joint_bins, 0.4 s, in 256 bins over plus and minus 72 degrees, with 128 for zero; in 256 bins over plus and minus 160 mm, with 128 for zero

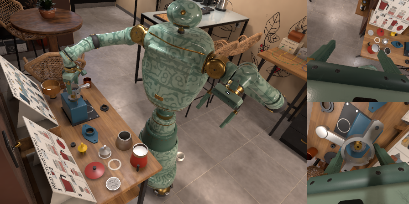R joints 35 65 -29 103 114 -124 132, 410 -426 217, -1 1 -100, 91 42 -1, 78. L joints 9 79 31 136 123 -103 -119, 378 342 464, 62 -22 -75, -29 -96 4, 110. Torso joints 419. Base. Camera 1052 425 1005, -69 -35 -63, -54 83 14

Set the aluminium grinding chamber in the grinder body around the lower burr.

126 128 130 125 125 131 122 157 128 128 128 128 128 128 128 255 128 128 128 128
